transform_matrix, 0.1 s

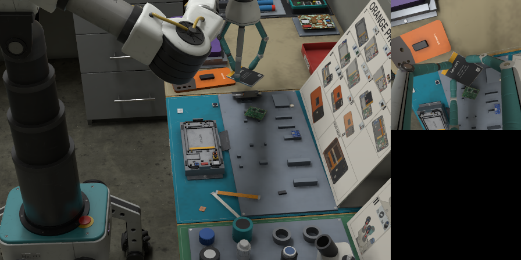R 517 44 61, 0 1 -100, 77 -63 0, 42, tips 0 -16 197, 30 12 199, -32 12 200. Base. Camera 343 -1325 958, 3 78 -62, 100 -5 0
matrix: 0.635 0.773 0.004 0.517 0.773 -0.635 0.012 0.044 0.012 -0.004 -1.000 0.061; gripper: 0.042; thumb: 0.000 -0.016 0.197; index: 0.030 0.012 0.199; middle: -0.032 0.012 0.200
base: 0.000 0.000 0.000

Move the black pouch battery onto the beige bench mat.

matrix: 0.206 0.979 0.004 0.553 0.979 -0.206 0.008 0.079 0.009 0.002 -1.000 0.049; gripper: 0.027; index: 0.014 0.009 0.196; middle: -0.015 0.008 0.196
